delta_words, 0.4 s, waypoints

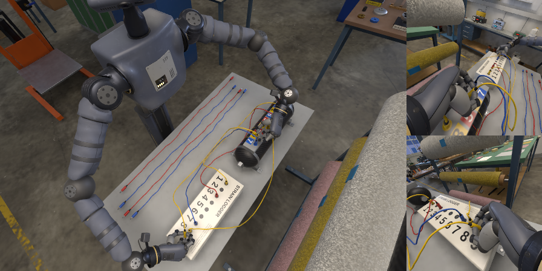R -137 892 95, 28 66 69, 93 -1 -37, 0, tips 14 35 105, 19 56 108, 7 45 63, -10 43 56, -22 42 51. L 178 792 469, -75 66 -12, -15 0 99, 1, tips 18 -35 106, 18 -57 108, 7 -45 63, -10 -43 56, -22 -42 51. Base. Camera 978, -6 85 52, 100 8 0

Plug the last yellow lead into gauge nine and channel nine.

R down 1 tipaway 0 close 1t502510495i503488492m500500500r500500500l501500501 L right 1 down 1 tipaway 0 close 1t501488494i502513492m500500501r500500500l500500500 B500500500
